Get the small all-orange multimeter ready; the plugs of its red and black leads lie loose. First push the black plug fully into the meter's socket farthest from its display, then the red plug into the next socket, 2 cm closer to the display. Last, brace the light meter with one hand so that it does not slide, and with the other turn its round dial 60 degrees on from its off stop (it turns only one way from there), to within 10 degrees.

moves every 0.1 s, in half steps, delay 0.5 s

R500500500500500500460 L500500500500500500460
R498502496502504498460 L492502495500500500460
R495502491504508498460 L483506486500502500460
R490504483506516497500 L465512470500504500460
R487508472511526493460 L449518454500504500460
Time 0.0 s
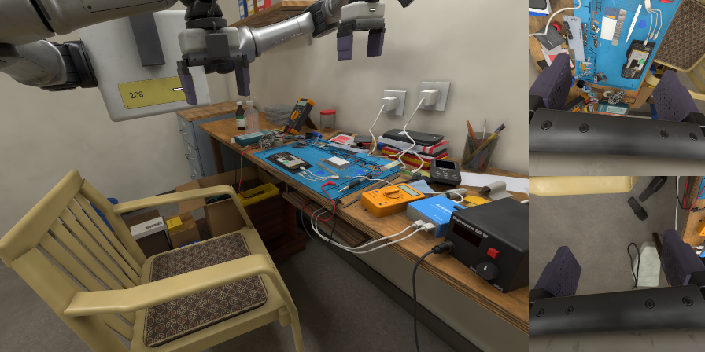C526 R472515368500600500587500549094e398481336 L556504419500600500413500451094e551471500

R483510466513532491460 L439522447500506500460
R481510466515532492460 L435524445500506500462e500470444
R483510468515532492460 L433524445500506500500
R483510466515532492500 L435524445500506500500
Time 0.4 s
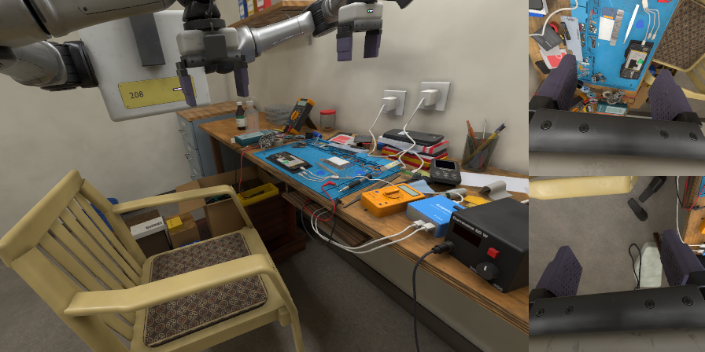C526 R471515367501600502589498545087e397482336 L554505417500600500412500452078e551471499

R483510466515532492500 L435524445500506502500
R483510466515534490500 L435522445498506502500
R483510466513534491500 L435522447498508500500e489480428
R484508464513532491500 L435524447500508500500e486478426
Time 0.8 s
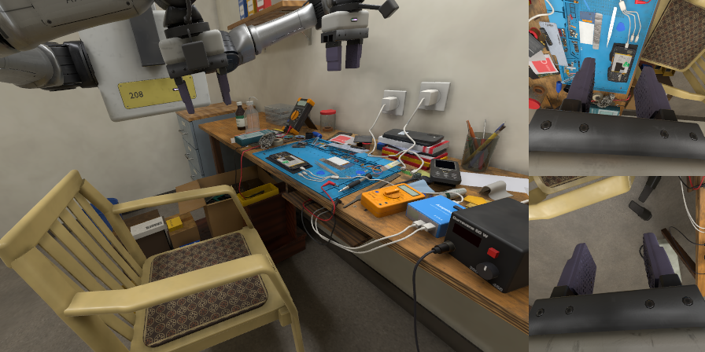C526 R468517360509599511597489523051e388486332 L541510406500600500410501456042e551466488

R486508464515532492500 L435524445500506500500e482484422
R484510464515532492500 L436522443498506502500e480492421
R483510466515532492500 L435522445498506502500e478494423
R483508466513534489500 L435524447500506500500e474496421
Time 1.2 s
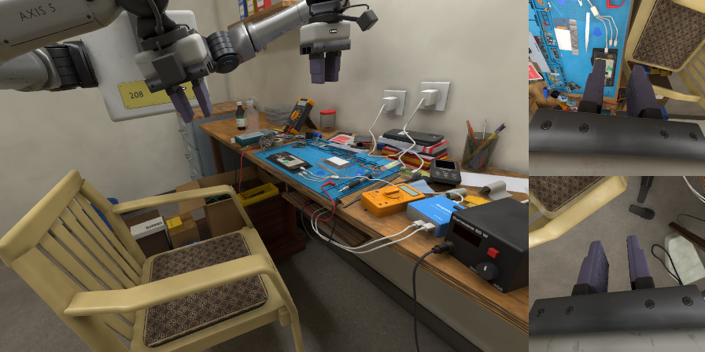C526 R464519352520596519598481493025e376492329 L525516393500600500408500461026e550461470

R484508464513534491500 L435524445500506500500e470498420
R484508464515532492500 L433524445500506500500e466502420
R486510464515532492500 L435522445500506500500e464504424
R485510466513532491500 L437522447498506500500e463506430
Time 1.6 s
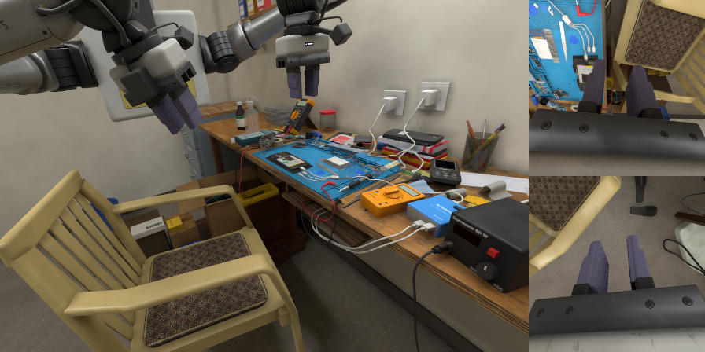C526 R461521345530593523593477471025e369496328 L513520382500600500407500464026e547458457

R487508470511526491500 L448518456498506500500e466504442
R490506477509518495500 L463514468
R495502487504512496500 L480508482
L493504493
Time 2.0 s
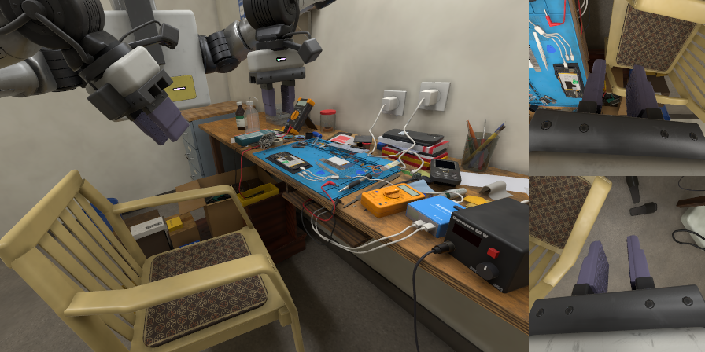C526 R457523337543587524580476444025e358501328 L497526369500600501405500469026e538458436

hold
hold
R500500500
B500505504
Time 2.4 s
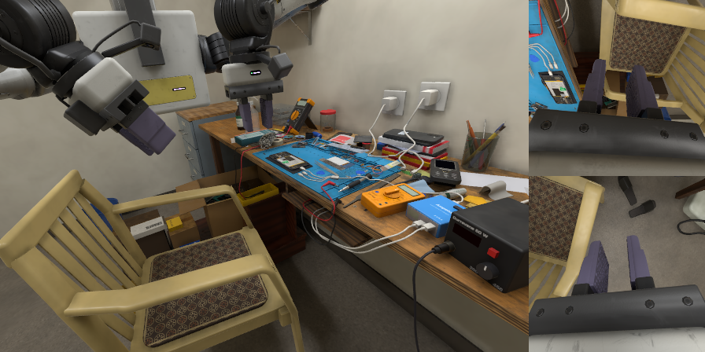C526 R455524332549584522570477432025e353503328 L489529362500600500404500472026e533459427

B500516516
B500532531
L512498505 B501546544
B503555553
B505557555
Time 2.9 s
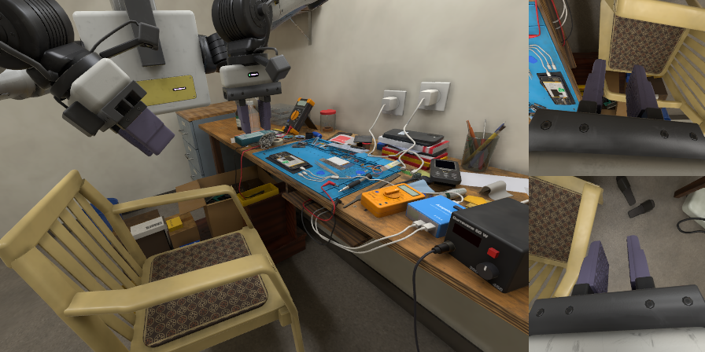C526 R455524332550584522569476431025e352503328 L488529361500600500404500472026e533459426

B507553552
B507544543
B506530531
B504515516
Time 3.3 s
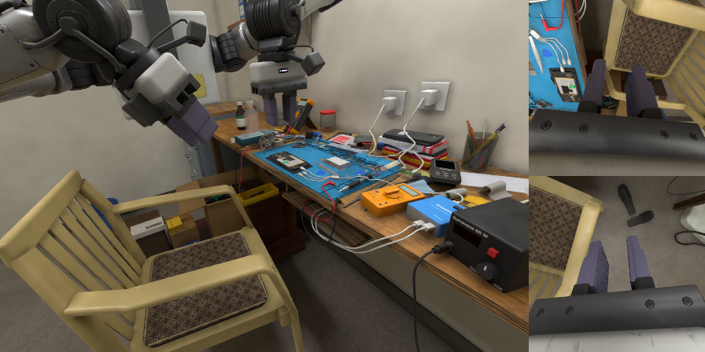C526 R475524342548584526574477437025e373503330 L505529374500600500407500464026e545459442

hold
hold
hold
hold
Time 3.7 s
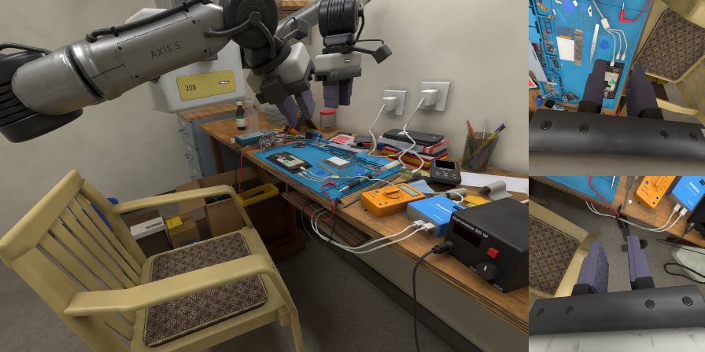C526 R517524366544584533583476450025e420503337 L542529403501600500414500449026e570459477

hold
hold
hold
hold
